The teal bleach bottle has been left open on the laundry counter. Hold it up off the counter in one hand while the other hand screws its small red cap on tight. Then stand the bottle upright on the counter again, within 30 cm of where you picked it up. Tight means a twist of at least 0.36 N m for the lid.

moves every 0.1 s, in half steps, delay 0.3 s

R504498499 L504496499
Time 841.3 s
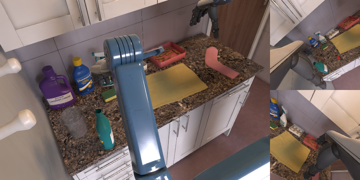C545 R576631492499600500450500587136t521485675i530648677m506649678r482650673l460647646e698582504 L474631386499600500550500414136t521515675i530352677m506351678r482350673l460353646e514649287

hold
Ri501500500m501500500r500485502l500497502
Ri503500500m502500500r501441491l502469509
Rm503500500r502417458l509424494
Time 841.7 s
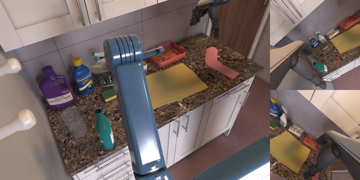C545 R576631492499600500450500587136t521485675i530648677m506649678r482650673l460647646e698582504 L474630386500600500550500413136t521515675i530352677m506351678r482350673l460353646e514649287

Ri502501500r503432425l510415454
Rr502471436l506449436
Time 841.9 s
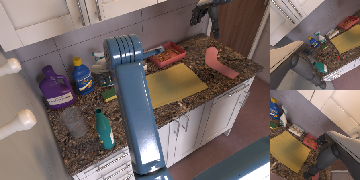C545 R576631492500600500450500587136t521485675i531648677m506649678r482638674l460644648e698582504 L474630386500600500550500413136t521515675i530352677m506351678r482350673l460353646e514648287

Ri501500500r501495468l501487452
Rr501500493l500502483
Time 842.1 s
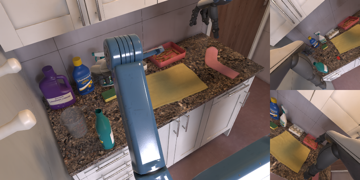C545 R576631492500600500450500587136t521485675i533648677m508649678r484571644l467585648e699582504 L474630386500600500550500413136t521515675i530352677m506351678r482350673l460353646e514648287

Ri500499500r501501497l501502492
R497504493t500504501i500496500m500496500r500501498 L503502497504498499500t500497501i500503501m500504500r500504500l500503501
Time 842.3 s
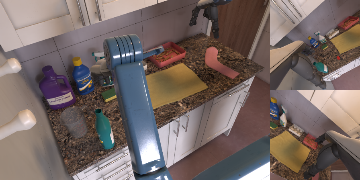C545 R576631492500600500450500587136t521484675i533648677m509649678r485557596l469554592e698582504 L474630386500600500550500414136t521515675i530352677m506351678r482350673l460353646e514649287

R486514487500498502500t500507501i500494500m500493500 L500510492509494498500t500493501i500507501m500507500r500507500l500505503
R470530475497496503500t500509501i501495499m500490500 L495522485514490493500t500490501i500510501m500510500r500510500l500507504
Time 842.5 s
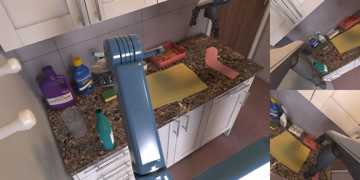C545 R576631492500600500450500587136t521484675i533646678m509649678r486557595l469555588e698582504 L474630386500600500550500414136t521515675i530352677m506351678r482350673l460353646e514649287

R457544464497494505500t500510500i500495498m500490500 L490534479519486490500t500490500i500510500m500510500r500510500
R446554456497492505500t500510500i500494499m500490500 L487542475523482487500t500490500i500509500m500511500r500510500l501506503
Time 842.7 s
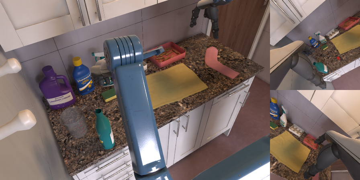C545 R575632491499600500450500587135t521487676i533640680m509647678r486557594l470556585e698582504 L474631386500600502551502414136t521514676i530353678m506353678r482353673l460355647e514649288

R441560453496492507500t500510500i500492500m500490500 L487546473528480485500t500490500i500509500m500511500r500510500l501506503
R439564450494492507500t500510500i500490500m500489500 L488546471528478485500t500494500i500504500m500505500r500505500l500508503
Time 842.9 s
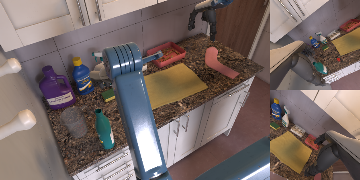C545 R572635488498600499449500586124t522493677i534637679m509640678r486557594l470556585e696583504 L474633385503600507554505416124t522506677i530361678m506360678r482359673l460359649e515656289

R437566450494492509500t500511500i500489500m500489500 L490548471528478485500t500496500i500504500m500504500r500505500l500503501
R437566450496492509500t500511500i500490500m500489500 L490548471528478485500t500498500i500501500m500501500l500502501
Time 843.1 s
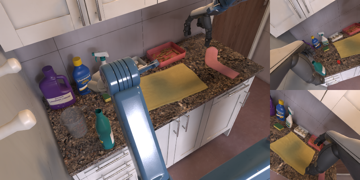C545 R564643483496600497446500584109t522502676i533631678m509632678r486557594l470556585e688588503 L471639382507598520562511422108t522498677i530369678m506369678r482368673l461364651e521671292

R437566450496492509500t500504500i500498500m500498500 L489548473528480485500t500492500i500503500m500503500l500502501
R437564448496492509500t500512500i500495500m500495499r500500497l500500497 L487548473528480485500t500499500i500501500m500501500
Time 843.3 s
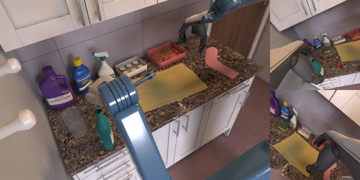C545 R558648479495600495444501583098t522507677i533626678m509626678r486557594l470556585e685590502 L470643380510596528567514427103t522496677i530371678m506371678r482370673l461368653e524677293

R437564450494492509500t500501500i500498500m500498500r500500501l500499500 L487550473528478485500t500496500i500502500m500502500
R435564449494492509500t500503500r500500501 L488552471528478485500t500503500i500501500m499500500
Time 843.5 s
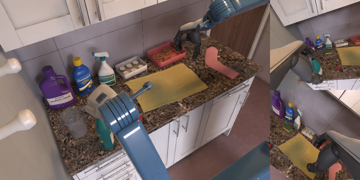C545 R551655474493600494441501581085t522513677i533620678m509619678r486557594l470556585e679595501 L469648378512592538573518434101t522494677i530372678m506372678r482372673l461368653e530687295

R435564451496492509500t500497500l500500501 L489550473530478486500m500499500
R435566449496492509500 L489550473530480486500m500499500
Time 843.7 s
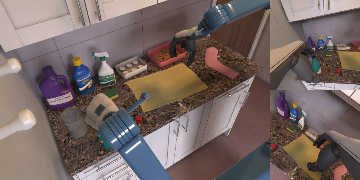C545 R545662469491599492439501579078t522518677i533618678m509618677r486557592l470556583e674599499 L467652376514586548578520441097t522491677i530373678m506373678r482373673l461370654e536695297

R437566450496492509500 L489550475528480485500
R437566450494492509500l501500500 L489552477528478485500
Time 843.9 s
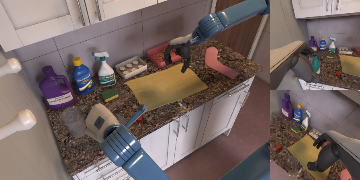C545 R538668464489599489437502577078t522518677i533617678m509618678r486557594l470555585e668604497 L466658374514580558584522450096t522492677i530374678m505374678r482373673l461370654e543703300

R435564449496494511500 L486552481528478483500
R435564449496494511500e450584459 L485554485530478484500
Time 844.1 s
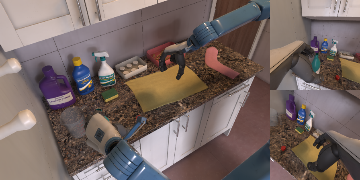C545 R531675459488598487434501575079t521516677i533617678m509618678r486557594l469555584e662609494 L464662371514573567588522458098t521493677i530374678m506373678r482373673l461370654e550710304

R435564449496492509500e451600453 L482554488530478486500
R437566452496492509500e452590449 L479560492528478485500
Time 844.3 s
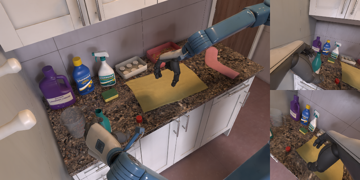C545 R524682454486598485432502573080t521516677i533617678m509617678r486557594l470555584e657614491 L463668370512565575592521468098t521493677i530374678m506373678r482373673l461370654e557715307

R435564451496492511500 L477560493528478485500
R437564452496494511500 L476562497528480485500e545526569
